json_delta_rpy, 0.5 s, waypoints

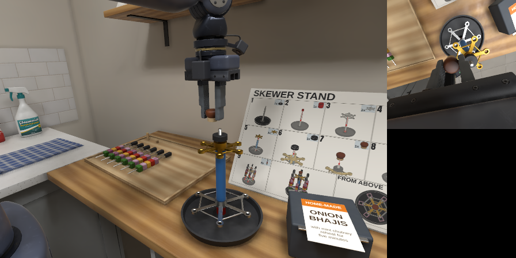R 490 -226 1158, 0 0 -100, 0 -100 0, 28. Base. Camera 103 -505 1272, 72 63 -30, 64 -76 -5

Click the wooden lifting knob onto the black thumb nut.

{"arm": {"position": {"x": -25.8, "y": -38.2, "z": 3.5}, "rotation": {"roll": -0.1, "pitch": 0.3, "yaw": -3.8}, "grip": 0.17}, "base": {"forward": 0.1, "left": 0.2, "turn_left": 0.0}}
